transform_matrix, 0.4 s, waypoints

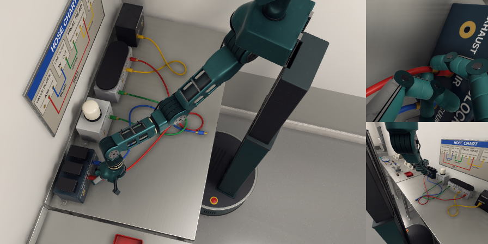R 377 531 50, 41 36 -83, 87 10 48, 22, tips 0 29 105, 12 7 148, -13 7 148. Base. Camera -40 755 1440, 16 -40 -90, -88 -47 5
matrix: -0.257 0.873 0.414 0.377 0.926 0.099 0.364 0.531 0.277 0.477 -0.834 0.050; gripper: 0.022; thumb: 0.000 0.029 0.105; index: 0.012 0.007 0.148; middle: -0.013 0.007 0.148
base: 0.000 0.000 0.000

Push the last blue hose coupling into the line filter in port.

matrix: -0.257 0.873 0.414 0.375 0.926 0.100 0.364 0.530 0.277 0.477 -0.834 0.050; gripper: 0.035; index: 0.020 0.011 0.151; middle: -0.020 0.012 0.152
